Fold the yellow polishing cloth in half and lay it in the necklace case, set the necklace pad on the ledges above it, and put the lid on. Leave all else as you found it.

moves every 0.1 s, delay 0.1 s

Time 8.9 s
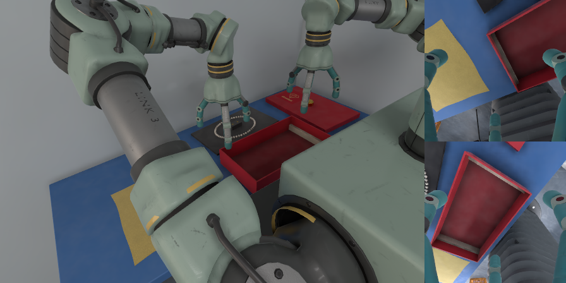C536 R561587418500600500555500417129t500427647i563536647m437536647e631542414 L499592392500600500581500558129t500573647i563464647m437464647e458517339

R429511470500489500500t500506500i491495500m509495500 L441507467500477500500t500494500i490506500m510506500
R426511468500488500500t500505500i490495500m510495500 L437508465500475500500t500495500i490506500m510506500
R425512468500488501500t500506500i490494500m510494500 L436508465501474500500t500495500i491505500m509505500
R425512468500488501500t500507500i490494500m510494500 L436509464500474500500t500493500i490506500m510506500
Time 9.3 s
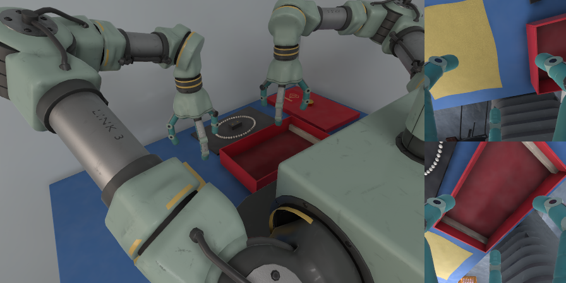C536 R539591408501600500565499424107t500435647i552530647m448530647e610542420 L480595381500600500563500577106t500564647i551470647m449470647e444518326

R425512468500488501500t500508500i491495500m509495500 L436509464500474500500t500492500i491505500m509505500
R424512468500488501500t500508500i496498500m504498500 L435509464500474500500t500492500i496502500m504502500
R424512468500488501500t500508500i497498500m503498500 L435509464500473501500t500492500i497502500m503502500e471510451
R424513468500488501500t500508500 L436509464499473501500t500492500e475510452
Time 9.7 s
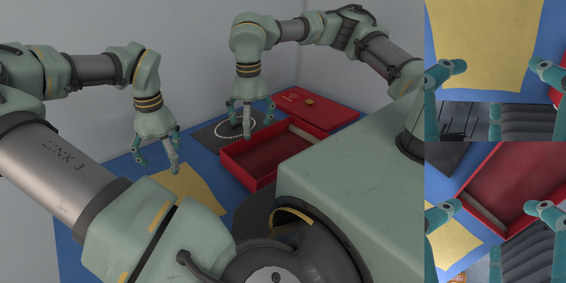C536 R514596398501600500575499434087t500445647i543525647m457525647e583543420 L459598369500600501538499593087t500555647i543475647m457475647e431521309

R425514468501487501500t500504500i489494499m511494499 L438512466499472501500t500496500i489506499m511506499e478513456
R427517469501487501500i499500500m501500500 L442518469500472500500t500500499i499500500m501500500e477524460
R435529472500489501500t500508499i492495499m508495499 L452531474500478500500t500495499i496502499m504502499e478534469
R446542477500491501500t500502500i504502500m496502500 L463544479500486500500t500498500i504498500m496498500
